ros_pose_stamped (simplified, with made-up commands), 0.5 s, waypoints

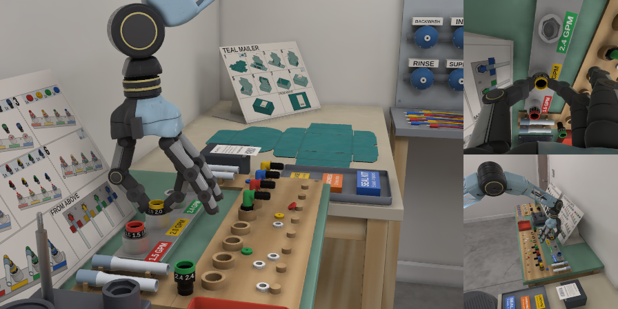R 843 -170 53, -7 2 -100, -97 24 8, 19, tips 0 -22 175, 30 98 176, 0 21 178, -30 98 176. Camera 844 692 375, -14 -95 -28, -99 15 0
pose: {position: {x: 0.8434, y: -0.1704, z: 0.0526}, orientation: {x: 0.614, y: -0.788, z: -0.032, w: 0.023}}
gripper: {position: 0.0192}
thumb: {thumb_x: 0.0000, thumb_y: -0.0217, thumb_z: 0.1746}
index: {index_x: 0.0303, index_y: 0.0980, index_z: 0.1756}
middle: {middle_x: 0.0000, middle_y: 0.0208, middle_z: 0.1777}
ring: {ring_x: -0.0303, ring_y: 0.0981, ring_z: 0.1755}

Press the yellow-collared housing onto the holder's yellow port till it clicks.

pose: {position: {x: 0.8428, y: -0.1704, z: 0.0559}, orientation: {x: 0.613, y: -0.789, z: -0.031, w: 0.022}}
gripper: {position: 0.0219}
thumb: {thumb_x: 0.0000, thumb_y: -0.0231, thumb_z: 0.1748}
index: {index_x: 0.0303, index_y: 0.0979, index_z: 0.1756}
middle: {middle_x: 0.0000, middle_y: 0.0218, middle_z: 0.1779}
ring: {ring_x: -0.0303, ring_y: 0.0980, ring_z: 0.1756}
